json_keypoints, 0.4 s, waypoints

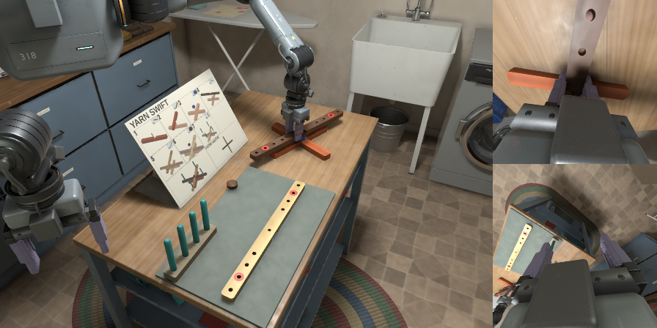R 659 -11 330, 0 0 -100, 0 -100 0, 94. L 109 669 50, 0 0 -100, -95 -32 0, 33. Base. Camera 1119 132 789, -75 26 -61, 35 94 -3
{"right": {"points": [659.4, -10.6, 450.0, 659.5, 46.4, 330.0, 659.5, -67.6, 330.0]}, "left": {"points": [109.2, 669.9, 170.4, 83.4, 661.0, 50.6, 134.1, 677.9, 50.3]}, "base": [0.0, 0.0, 0.000]}

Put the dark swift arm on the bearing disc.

{"right": {"points": [659.5, -10.4, 450.1, 659.6, 46.7, 330.1, 659.5, -67.3, 330.0]}, "left": {"points": [109.8, 669.5, 169.2, 77.2, 658.7, 49.4, 140.9, 680.8, 49.0]}, "base": [-0.1, 0.1, 0.000]}
